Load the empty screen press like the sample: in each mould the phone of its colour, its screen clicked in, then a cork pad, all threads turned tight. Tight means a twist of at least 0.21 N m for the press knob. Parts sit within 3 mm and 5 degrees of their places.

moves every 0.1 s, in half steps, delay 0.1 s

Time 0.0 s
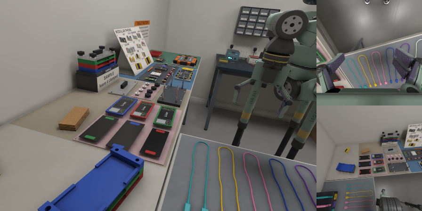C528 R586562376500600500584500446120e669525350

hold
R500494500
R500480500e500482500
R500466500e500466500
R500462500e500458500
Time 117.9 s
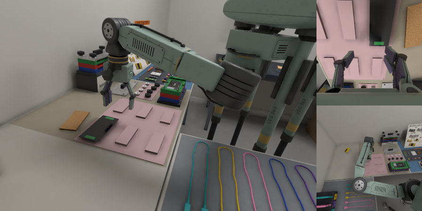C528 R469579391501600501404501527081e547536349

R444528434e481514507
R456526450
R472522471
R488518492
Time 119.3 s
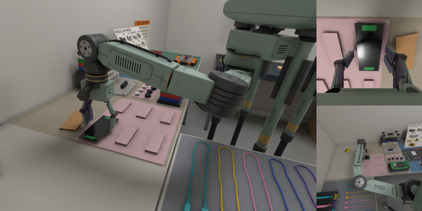C528 R460589380500600500404500527081e544542350

hold
hold
hold
R500500500500500500483
hold
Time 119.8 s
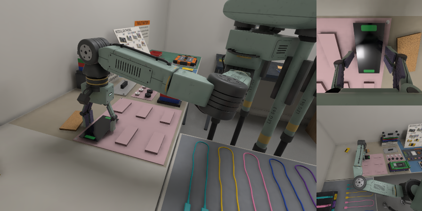C528 R460591380500600500404500528081e544543350

hold
hold
hold
hold
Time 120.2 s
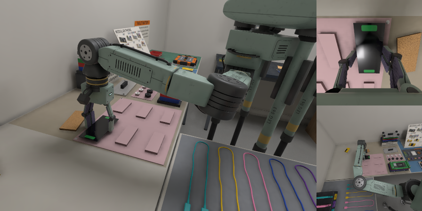C528 R460591380500600500404500528067e544543350

R500500500500500500495
hold
hold
hold
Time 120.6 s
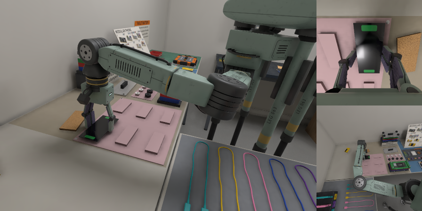C528 R460591380500600500404500528067e544543350

hold
R500478500
R500450500
R502418501e497454510
R508404509e504428514
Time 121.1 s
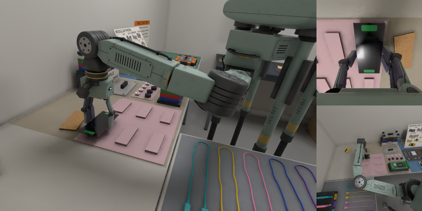C528 R460581380500600500404500528067e543538351

R528418535e521422510
R550446561e528448501
R565472578500500500500e528472495
R568488584e524486494
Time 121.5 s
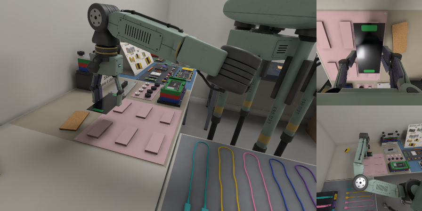C528 R469569391499600499404499528067e548526351

R570494588e517488496
R573492591e514484499
R572492588e509482502
R571494589e500488506
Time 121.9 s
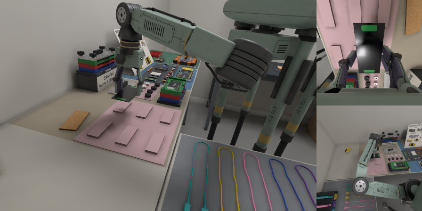C528 R484567409499600499404499528067e552523351

R570494588e489498507
R570494588e484494510
R571494586e481484516
R571496586e482474521
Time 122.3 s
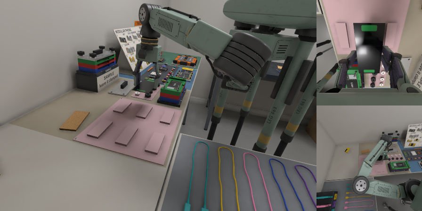C528 R499565427499600499404500528067e549520354

R571498589e472478526
R571498589e456492531
R571500589e436510535
R571502589e433504545
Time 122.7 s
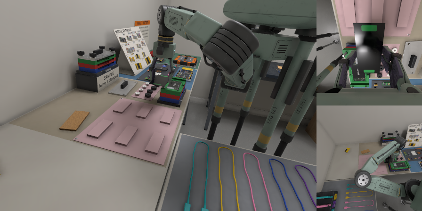C528 R515565446499600499404500528067e541517360

R570504588e426506556
R567510585e428502563
R549530563e433524551
R530546539e449534533
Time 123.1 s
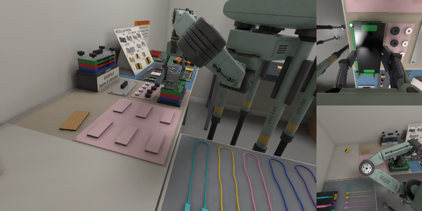C528 R528568462499600499404500528067e527518372

R513546519e470532511
R505536507
R500520500
hold
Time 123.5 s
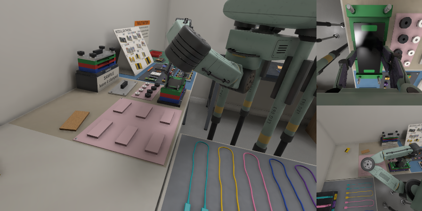C528 R530576464500600500404500528067e523522374

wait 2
R500502500
R500506500
R500508500
R500506500
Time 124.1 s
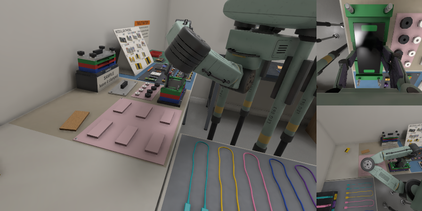C528 R529577464500600500404500528067e522523374

hold
hold
R500502500500498500510
R500502500500498500507
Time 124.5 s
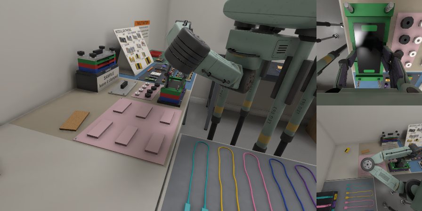C528 R529577464500600500404500527067e522523374

hold
hold
hold
hold
R500490500
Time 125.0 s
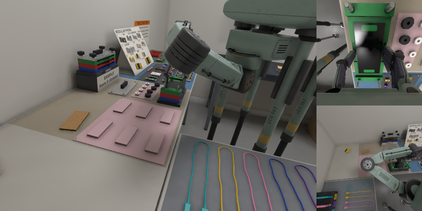C528 R529577464500600500404500527074e522523374

R500482500500500500462
R500484500
hold
hold
